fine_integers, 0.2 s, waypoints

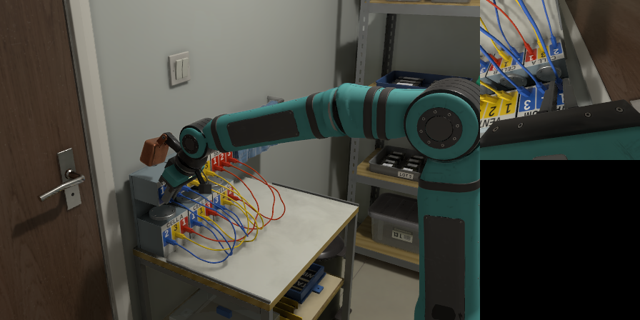R 745 231 189, 52 18 -83, -32 95 0, 12. Base. Camera -284 763 769, 74 -55 -39, -61 -79 -2
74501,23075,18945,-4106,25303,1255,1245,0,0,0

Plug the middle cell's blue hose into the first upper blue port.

74237,23058,18992,-4182,25323,1277,46,-27,-10,1
